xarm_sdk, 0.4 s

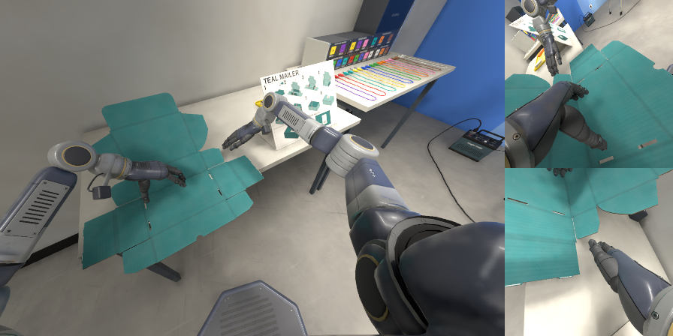R 649 -138 796, -2 -6 -100, 35 94 -6, 29, tips 55 104 74, 27 144 97, 4 153 102, -18 145 98, -40 123 85. L 484 177 833, 0 -1 -100, -32 95 -1, 96, tips 17 12 123, 21 -106 124, 4 -106 125, -13 -107 121, -28 -105 102. Base. Camera 110 -20 1296, 65 -17 -75, -25 -97 0
right.set_servo_cartesian([649.2, -137.8, 796.5, -176.5, 0.2, 159.7])
right.set_gripper_position(260)
right.move_thumb(55.1, 103.8, 74.2)
right.move_index(26.8, 143.7, 96.7)
right.move_middle(3.9, 152.7, 102.3)
right.move_ring(-18.0, 144.6, 97.8)
right.move_little(-40.1, 122.7, 85.2)
left.set_servo_cartesian([484.2, 176.9, 833.0, -179.7, -0.3, -161.6])
left.set_gripper_position(850)
left.move_thumb(16.7, 12.2, 123.0)
left.move_index(21.1, -105.5, 124.2)
left.move_middle(3.8, -106.4, 125.4)
left.move_ring(-12.7, -106.9, 121.2)
left.move_little(-28.2, -104.8, 101.7)
base.move(0.0, 0.0, 0.0)

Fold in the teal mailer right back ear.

right.set_servo_cartesian([648.9, -91.3, 786.2, -176.4, 0.1, 161.1])
right.move_thumb(55.8, 103.7, 73.7)
right.move_middle(3.9, 152.0, 103.0)
right.move_ring(-18.1, 144.6, 97.9)
left.set_servo_cartesian([480.5, 171.3, 788.2, -179.7, -0.3, -161.1])
left.move_thumb(15.5, 12.7, 122.6)
left.move_index(21.1, -105.4, 124.3)
left.move_middle(3.7, -106.3, 125.4)
left.move_ring(-12.9, -106.5, 121.2)
left.move_little(-28.2, -103.8, 102.7)
base.move(0.2, 0.0, 0.0)
